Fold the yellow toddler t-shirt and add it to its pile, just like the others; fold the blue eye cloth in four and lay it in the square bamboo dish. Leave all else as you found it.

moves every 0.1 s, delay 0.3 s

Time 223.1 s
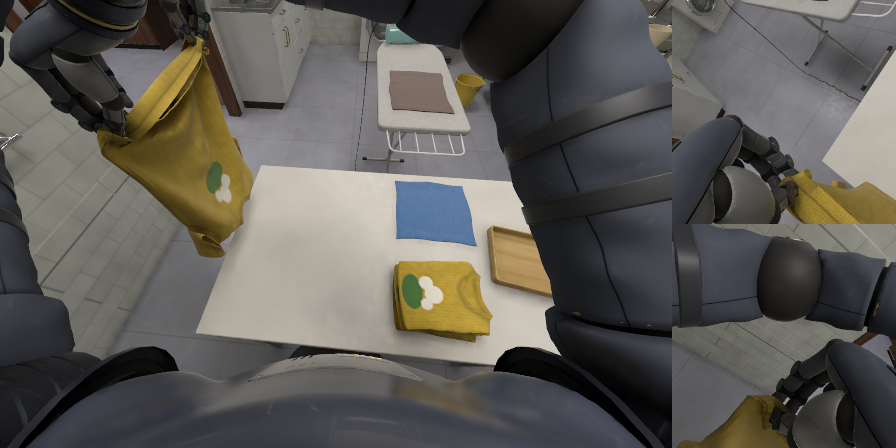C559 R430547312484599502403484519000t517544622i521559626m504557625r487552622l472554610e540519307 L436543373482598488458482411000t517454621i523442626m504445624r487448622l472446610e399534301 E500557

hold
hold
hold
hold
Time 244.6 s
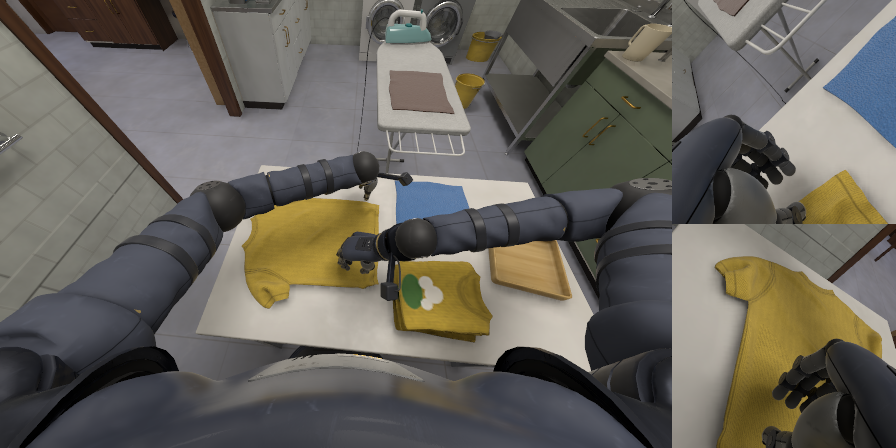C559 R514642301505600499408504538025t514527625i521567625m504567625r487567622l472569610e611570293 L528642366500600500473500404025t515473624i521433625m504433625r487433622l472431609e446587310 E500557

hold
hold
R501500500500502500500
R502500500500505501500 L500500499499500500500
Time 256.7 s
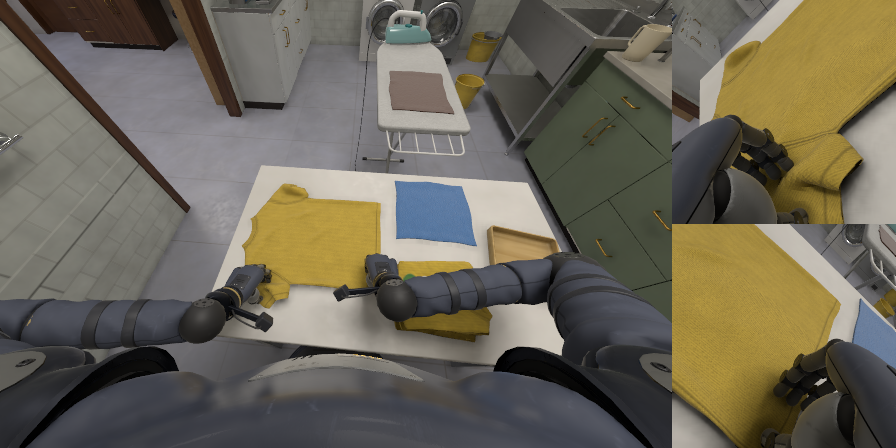C559 R525657300500600503502497600030t515525624i521570625m504570625r487570622l472571610e605601280 L451657293500600508480508402035t515478625i521428625m504428625r487428622l472426609e370582257 E500557

L498500497510502500500e499501495
L498500497510502500500t500501500
Rt500497500 L498500497510502500500
L497501496508503500500t499502500
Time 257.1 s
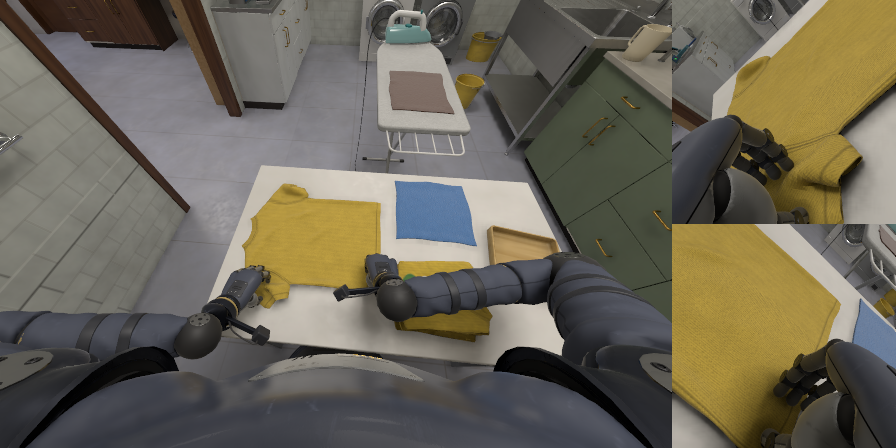C559 R525657300500600503502497600030t515525624i521570625m504570625r487570622l472571610e605601280 L450656292502598520478520404035t516478625i521428625m504428625r487428622l472426609e369582254 E500557

L496501495505504501500
L495501496504505501500t499503500
L495500496503505501500t499504500
L495501496502505502500
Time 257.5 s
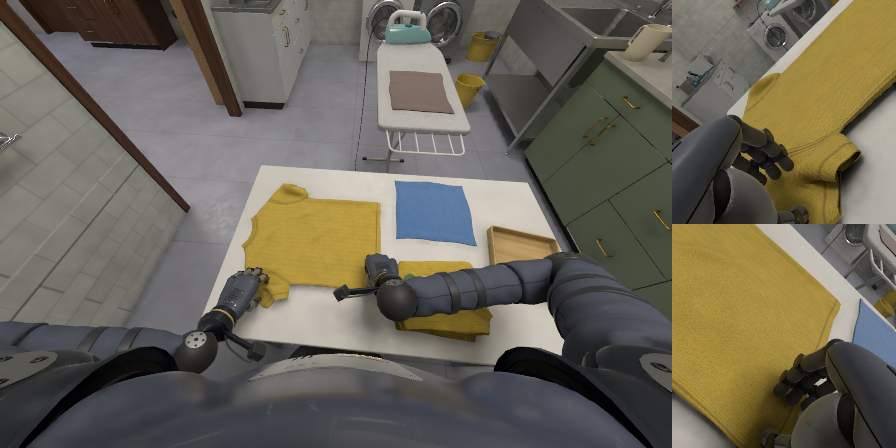C559 R525657300500600503502497600031t515524624i521570625m504569625r487570622l472571610e605601280 L450656291503595532475532409033t516476624i521428625m504428625r487428622l472426609e369583251 E500557

L495501496501505502500t499504500
L494501496499505502500
Rt499498501 L494501497497505502500
L494502499495505502500
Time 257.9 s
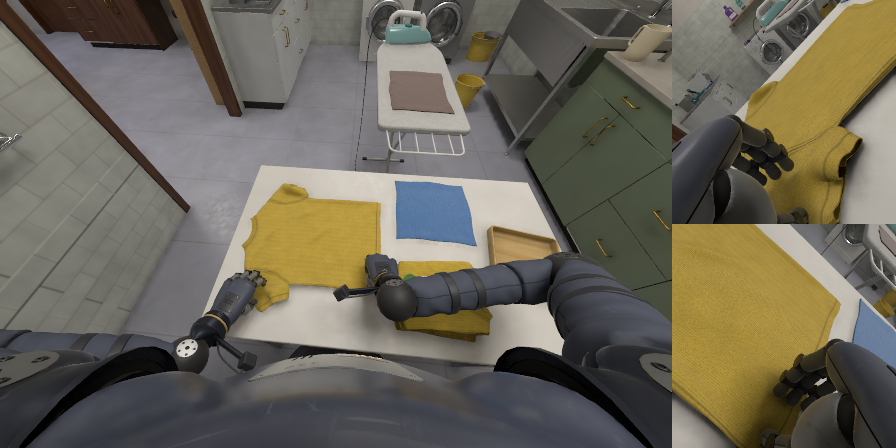C559 R525657300500600503502497600031t515524624i521570625m504569625r487570622l472571610e606601280 L448655290504593535467535412035t515478624i521428625m504428625r487428622l472426609e367580249 E500557

L495502500495505502500
L497502500494503502500
Rm499500500 L498502501493502502500t499504501
L499502502493501501500
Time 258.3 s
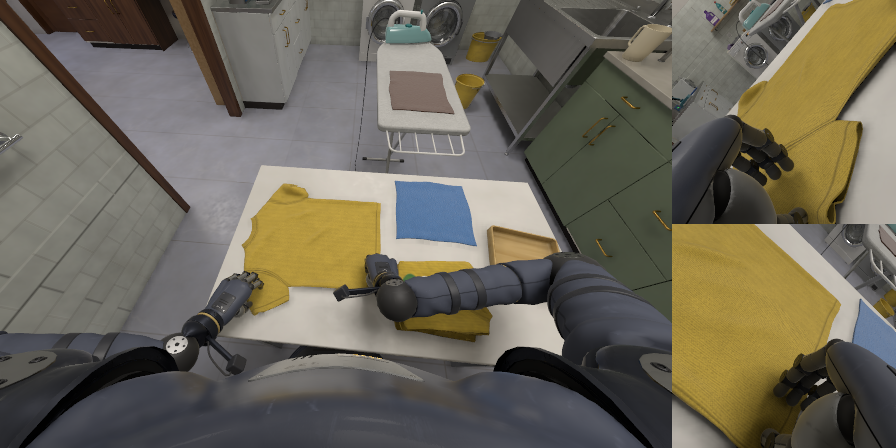C559 R525657300500600503502497600030t515525624i521570625m504570625r487570622l472571610e606601280 L445656288503595530460529413035t515478624i521428625m504428625r487428622l472426609e365575247 E500557

L499502502493501500500t500504501
Rm500500501 L499503502493500501500
L499503502493500501500
Rm501500500 L500503502493500501500
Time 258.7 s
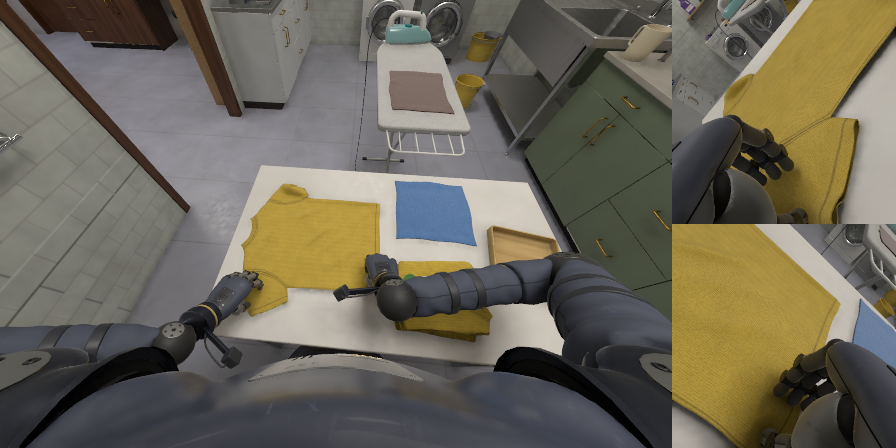C559 R525657300500600503502497600030t515524625i521570625m503569625r487570622l472571610e605601280 L445656288502598521457520412035t515478624i521428625m504428625r487428622l472426609e364572247 E500557

L500503501494500500500t500504501
L500503501495500500500
L499502501495500500500
L500503501495500501500
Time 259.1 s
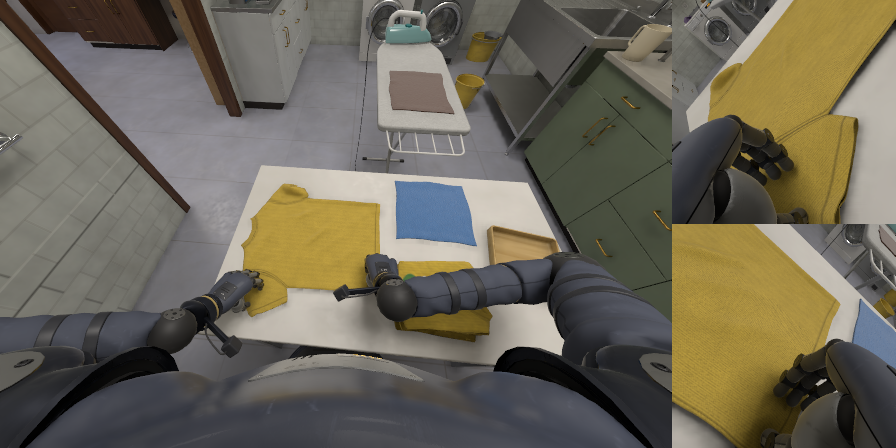C559 R525657300500600503502497600030t515524625i521570625m504569625r487570622l472571610e605601280 L444657289501599511456510411035t515478624i521428625m504428625r487428622l472426609e364570248 E500557

L500503501497500501500
hold
hold
Rt499497500
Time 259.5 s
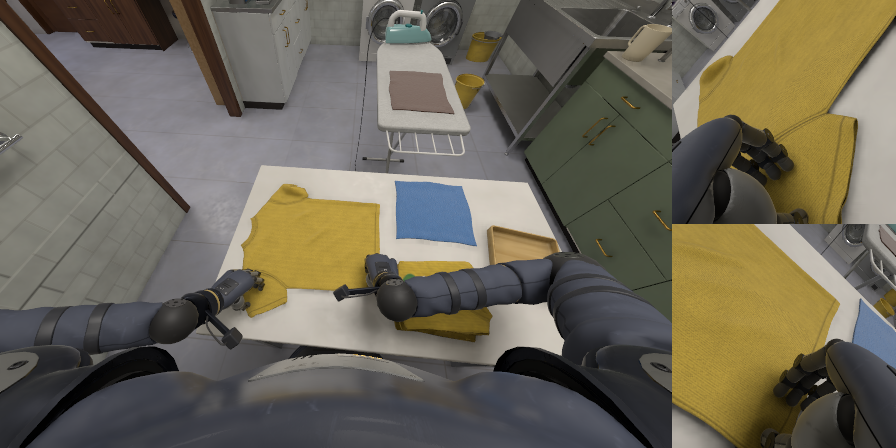C559 R525657300500600503502497600030t515524625i521570625m504569625r487570622l472571610e605601280 L445657289500600503456503410036t515479625i521428625m504428625r487428622l472426609e364570249 E500557

hold
Lt501503500
hold
Rt500498500r500497500l500498500 Lt501500500i500501500r500503500l500503500
Rt500505499i500497499m500499499r500494500l500494500 L500502501t501494499i500503499m500501499r500506500l500506500
Rt501511498i500494499m500497499 L500502501499500499500t501488498i500506499m500503499
R501503501t501519495i499490498m500495499 L500502502t501480495i500509498m500505499
R500503502t502524492i499487496m500493498 L500501503t502476492i499512497m500507498
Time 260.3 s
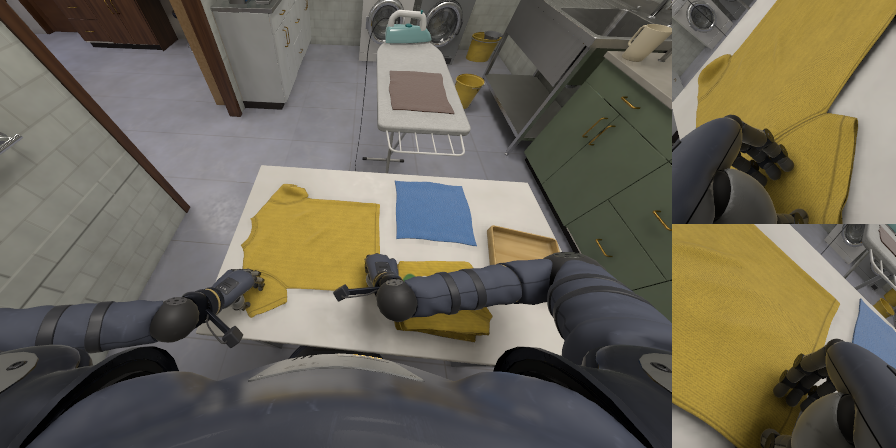C559 R525657300500600503502497600030t515524624i521570625m504569625r487568622l472570610e605601280 L444657289500600503456503410036t515479624i521428625m504428625r487429622l472427609e365570249 E500557

R500502502t502519493i499489497m500494499r500498500l500498500 L501501502t502480493i499511497m500507498r500502500l500502500
Rt501510497i500492498m500495500r500496500l500497500 L501500502i500508498m500506499r500504500l500504500
R501501501r500496500l500496500 L501500501t500495499i500506499r500504500l500504500
Ri500492498m500496500r500496500l500496500 L501500502i500507499m500503501r500504500l500504500
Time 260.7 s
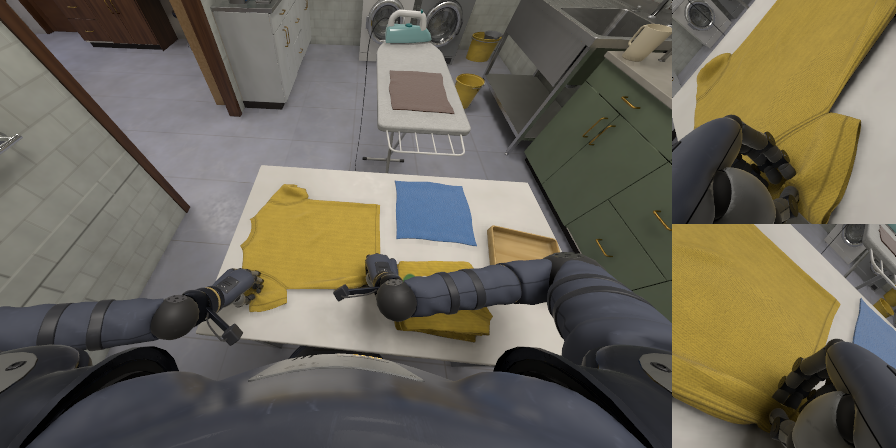C559 R525658301500600503502497600002t516544619i520559623m504562623r487564622l472566610e605601279 L445658289501600502456502410004t517456618i520440623m504434623r487434622l472432609e365570249 E500557

R500501501t500507498r500497500 L501500502m500503500r500504500l500504500
R500501501t500508497m500496499r500497500l501498499 L501500502t500494499i500508498m500503500r500504500l500504500
R500502502i500491497m500496499l501498500 L501500502
Rt501510496i500490497m500495499r500498500l500498500 L501501502t501491497i500510497m500503500r500503500l500502500
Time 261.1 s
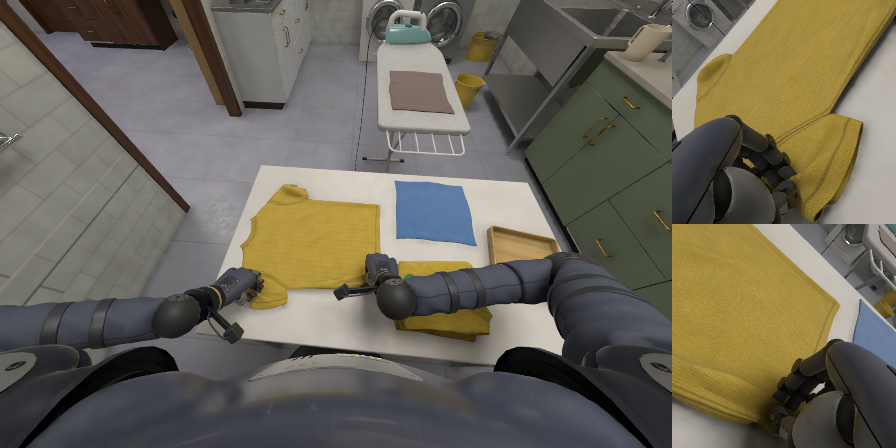C559 R525658301500600503502497600000t517544620i521559624m504560624r487559622l472561610e606601280 L445658290501600502456502410000t517454619i521441624m504440623r487438622l472437609e365570250 E500557

Rt501512495i499489497 L501501502t501491496m500504499l500502500
R501502502t501515494i499488496m501494499 L501500502t501488495i499512496r500502500l500502500
Rt501517493i499487495m501494498r500499500l500499500 L501501502t501486494i499513496m500504499r500502500l500502500
R501502502t502518492i500486495m500494498r500498500l500498500 L501501502t501485493i499514495
